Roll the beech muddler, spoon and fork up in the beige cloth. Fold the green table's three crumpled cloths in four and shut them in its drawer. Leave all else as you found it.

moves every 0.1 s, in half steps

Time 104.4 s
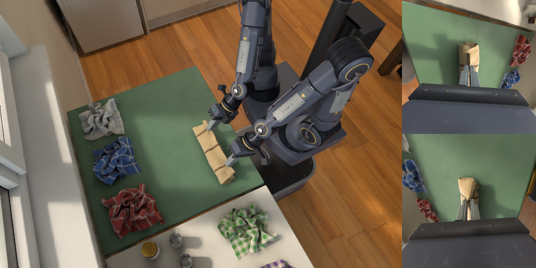C562 R504759398448582477575557533007e543650459 L520759359448583477424444467002e595648385

R509504504 L510506506
R511506505501500498500 L512506507501500498500
R513508505 L515508506
R513510505502500496500 L513510505502500496500
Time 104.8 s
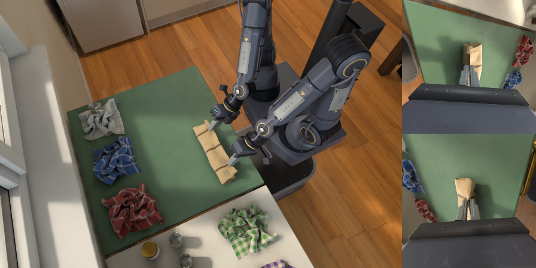C562 R505761398449583477576556533007e544650459 L522761360449583478424444467002e594648388

R511510505502500496500 L509510504502500496500
R507508503502500496500 L507508503502500496500
R506504502 L507506503
R504502502501500498500 L506502502501500498500
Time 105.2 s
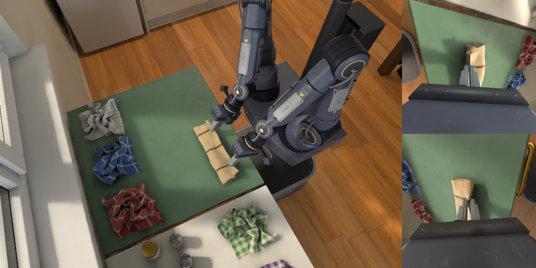C562 R507763399451584478577554534007e543650458 L524763360451585478422447466002e593648387

hold
R502500501
hold
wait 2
R504500502 L502500501
